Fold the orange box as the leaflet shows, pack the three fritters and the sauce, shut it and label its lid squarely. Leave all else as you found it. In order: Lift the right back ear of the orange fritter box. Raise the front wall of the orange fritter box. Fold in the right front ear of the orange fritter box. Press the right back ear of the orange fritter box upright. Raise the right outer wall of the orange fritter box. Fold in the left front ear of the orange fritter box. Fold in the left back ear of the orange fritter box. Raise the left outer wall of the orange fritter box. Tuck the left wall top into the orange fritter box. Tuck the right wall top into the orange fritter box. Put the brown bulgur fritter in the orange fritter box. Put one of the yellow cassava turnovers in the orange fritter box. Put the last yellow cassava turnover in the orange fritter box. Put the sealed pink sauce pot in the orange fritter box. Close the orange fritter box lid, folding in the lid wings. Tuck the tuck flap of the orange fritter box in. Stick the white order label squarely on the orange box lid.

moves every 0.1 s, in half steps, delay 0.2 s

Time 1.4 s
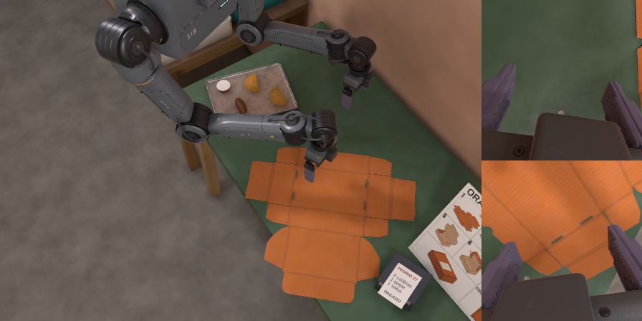C558 R540858468500600500441500419094e450811479 L573866542500600500441500419094e490818578

hold
hold
hold
hold
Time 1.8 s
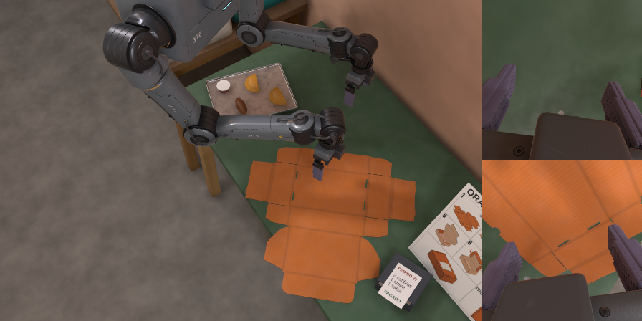C558 R542858469500600500443500418094e452811478 L574866544500600500443500418094e490818578

hold
hold
R502500500
R508496495496500496500
R521488490491502489500
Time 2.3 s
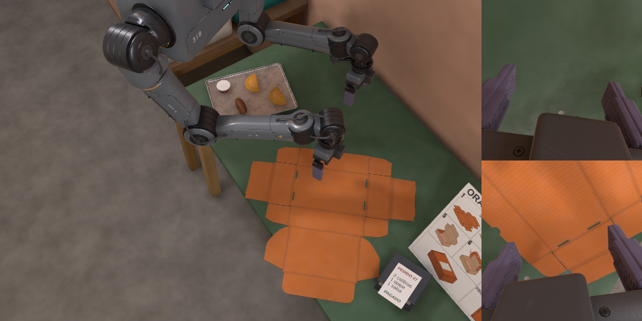C558 R542858469500600500443500418094e452811478 L574866544500600500443500418094e490818578

R536482482486502481500
R550474479481502476500
R562464479479502468500
R567460485480500462500e507488437
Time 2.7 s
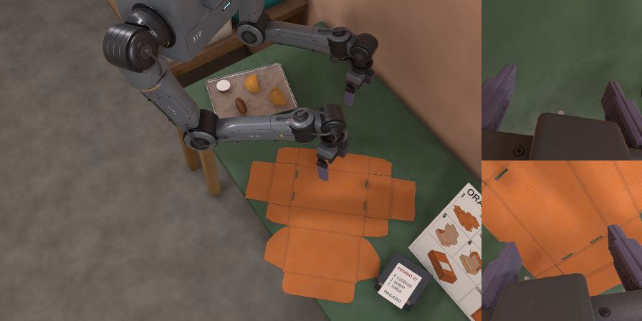C558 R549854466512599489442499419094e453811471 L574866544500600500443500418094e490818578

R564462493484496459500e506482427
R555468502490494459500e502476419
R542478516496490462500e499470414
R521492524503486468500e497466412
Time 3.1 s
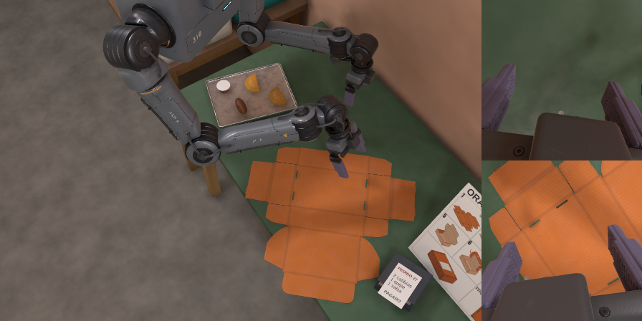C558 R562847464538590478443504418094e454808460 L574866544500600500443500418094e490818578

R497512524510484477500e491460410
R470532519517484488500e487454413
R445550512522488500500e483452417
R422562500523492512500e482450421
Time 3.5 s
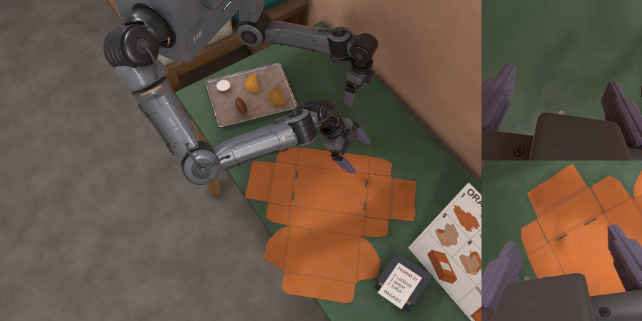C558 R563848469558580488455520413094e453798436 L574866544500600500443500418094e490817578

R404566486524496520500e479448430
R393566473523502526500e475448438
R390560467521506530500e478452448
R394550465517510530500e481458456
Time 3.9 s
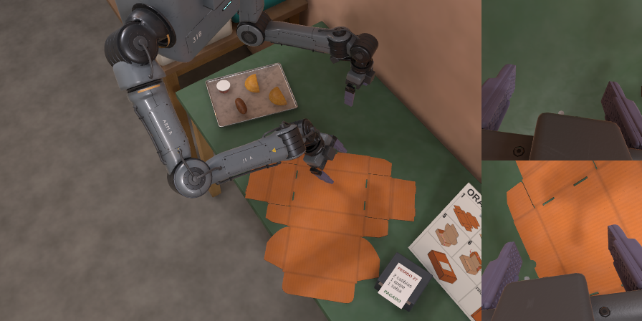C558 R547860467551586502455528415094e449789423 L574866544500600500443500418094e490818578

R406538468513512529500e482466466
R423528472510510523500e485472475
R446518480506508517500e490480483
R471508489503504510500e497490492
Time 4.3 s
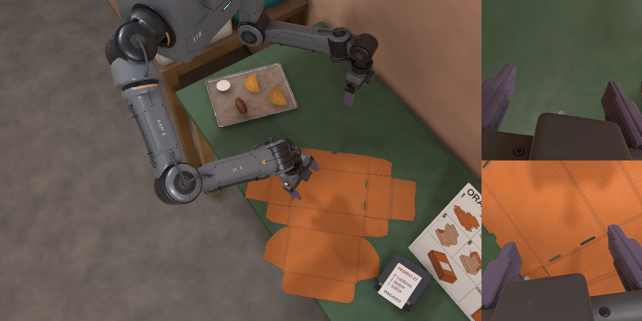C558 R523871459531595510441527424094e443779412 L574866544500600500443500418094e490818578

R492502499
hold
hold
hold
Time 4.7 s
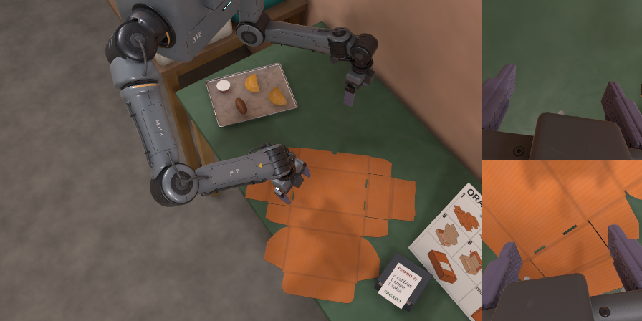C558 R519872458527596511439526425094e443777411 L574866544500600500443500418094e490818578

L502500496
L506496485498502496500
L517490468497506492500
L527484447495508488500
L536478426492510483500
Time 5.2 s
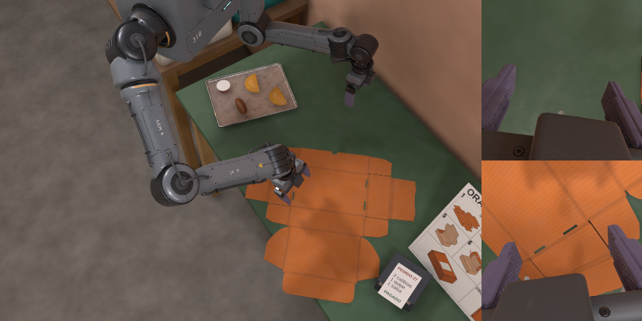C558 R519872458527596511439525425094e443777411 L574866543501600499442500418094e491818578

L538472405490514479500
L539464389488516477500
L539456371483520474500
L531448356481524472500
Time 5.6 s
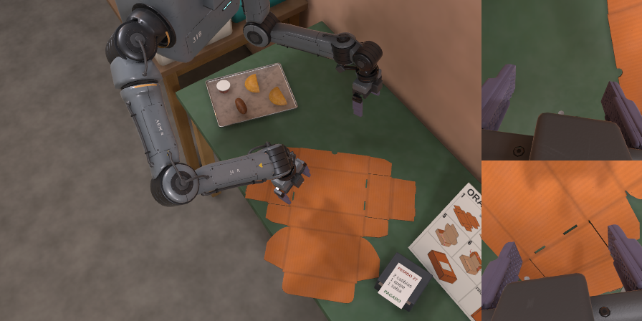C558 R519872458527596511439525425094e443777411 L583860524515599492435504424094e500817575

L520442347479526470500e560486480
L508440342477528470500e567482483
L491442342477532474500e566478481
L472446344475536476500e566474479
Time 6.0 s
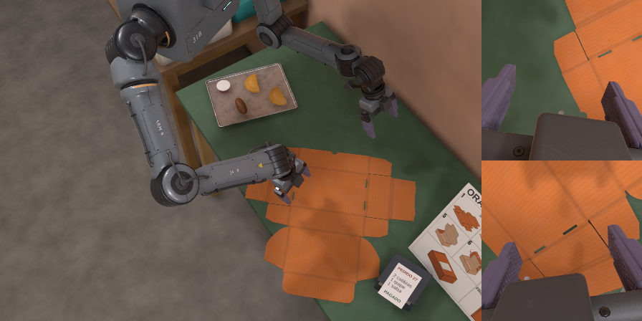C558 R519872458527596511439525425094e443777411 L589848491533591474424510436094e513814571

L457456356478538480500e566470481
L444470373480538484500e569466483
L434486392485538488500e569462485
L431506417489538493500e567458487
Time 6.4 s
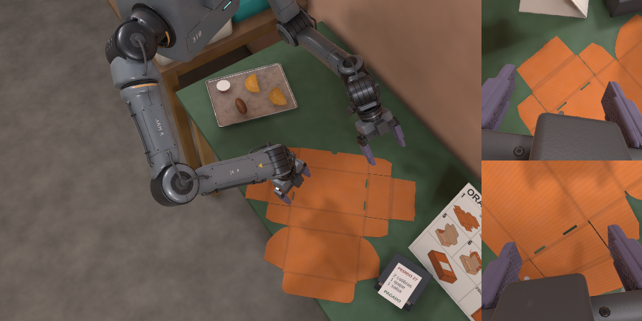C558 R519872458527596511439525425094e443777411 L583839462538580454413515454094e525809567

L434524443496538498500e565454489
L443540472502536502500e562452494
L456554499507532505500e560450498
L470564521513526509500e556448498
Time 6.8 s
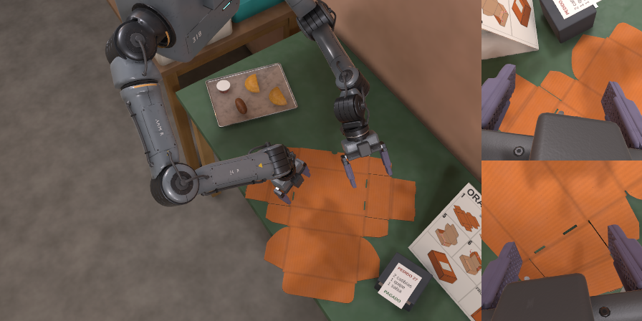C558 R519872458527596511439525425094e443777411 L567840442525574438403518482094e543797564

L486568544517520510500e552448501
L502566560521514512500e547448503
L518564573523510512500e543450504
L526556578523506510500e537454504
